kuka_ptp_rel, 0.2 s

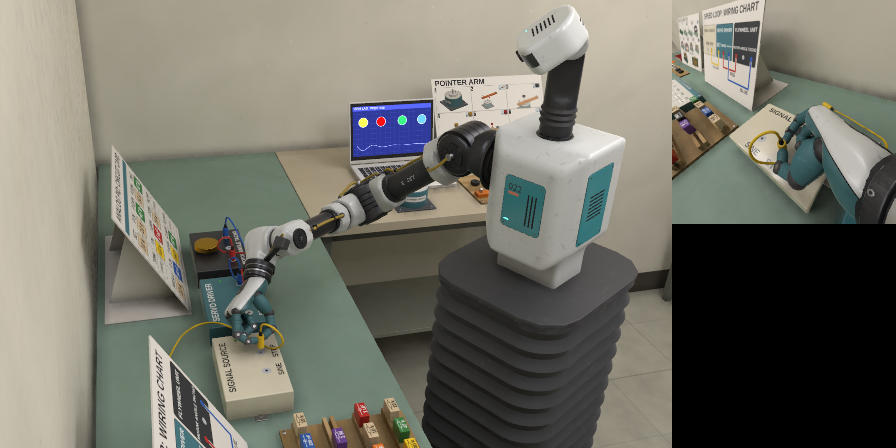R joints -2 50 108 75 -47 27, 472 -309 73, 8 69 -72, 99 -11 1, 3, tips 18 33 107, 19 57 108, 7 45 63, -10 43 56, -21 42 51. Torso joints 350. Base. Camera 1221 642 977, -63 -63 -46, -72 69 4

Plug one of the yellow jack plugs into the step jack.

PTP_REL {A1 0.03, A2 -0.41, A3 -0.37, A4 -0.03, A5 -0.05, A6 -0.52}
GRIP(0.0)
